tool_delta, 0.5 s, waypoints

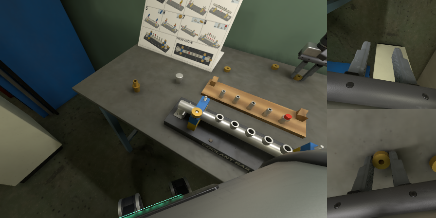R 571 371 447, 0 100 0, -84 0 54, 27. L -413 172 134, -8 99 6, -62 0 -78, 37. Base. Head -17 54. Camera 388, 0 80 59, 100 0 0

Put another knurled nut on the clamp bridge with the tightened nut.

R510506475500500499473 L500500500500500500500 B500500500 E500500
